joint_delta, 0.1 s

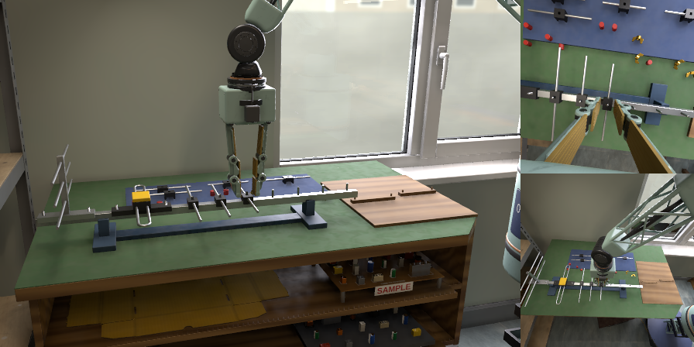R joints 15 45 102 0 33 74, 791 -208 904, 0 0 -100, -100 -2 0, 34. Torso joints 157. Base. Camera 1046 933 1293, -23 -93 -29, -97 24 0

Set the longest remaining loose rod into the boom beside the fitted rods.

R505492484500524512500
